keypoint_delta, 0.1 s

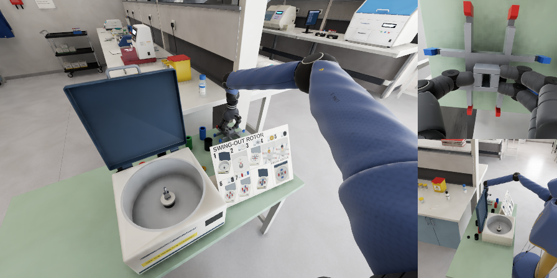R 137 683 886, 1 100 1, -85 1 -53, 34, tips 0 -31 159, 15 26 160, -15 26 160. Base. Head -11 40. Camera 738, 0 65 76, 100 0 0

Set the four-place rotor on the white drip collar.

R501489500486499492512499508t500515493i500488495m500488495 B500500500 E501500
